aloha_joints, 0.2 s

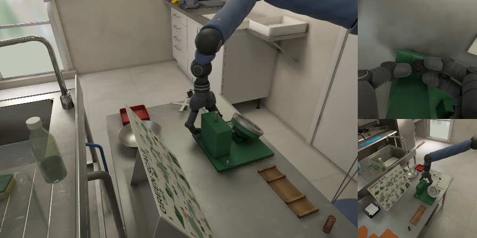R joints 113 47 -125 96 -66 18 -57, 804 -362 26, -1 12 -99, -97 -25 -3, 19, tips 0 -22 159, 15 20 160, -15 20 160. Torso joints 569. Base. Camera 1150 414 650, -25 -79 -55, -95 32 -3
[1.968, 0.818, -2.177, 1.671, -1.149, 0.317, -0.995, 0.13, 0.000, -0.022, 0.159, 0.015, 0.020, 0.160, -0.015, 0.020, 0.160, 0.569, 0.000, 0.000, 0.000]

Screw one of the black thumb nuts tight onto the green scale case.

[1.972, 0.816, -2.184, 1.672, -1.144, 0.319, -1.063, 0.12, 0.000, -0.021, 0.159, 0.015, 0.020, 0.160, -0.015, 0.020, 0.160, 0.569, 0.000, 0.000, 0.000]
